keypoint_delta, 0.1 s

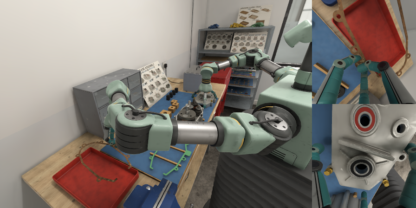R 334 531 995, 1 100 2, 71 0 -71, 142, tips 0 -99 136, 86 49 135, -85 49 136. L -215 454 485, -20 93 -31, -55 -36 -75, 11, tips 0 -8 127, 14 -8 147, -14 -8 147. Base. Camera 567, -3 47 88, 100 6 0

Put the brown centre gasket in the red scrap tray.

R500500500500500500500500500i500500500m500500500 L448509482516501495505497492t500500501i499501499m502500500 B500500500
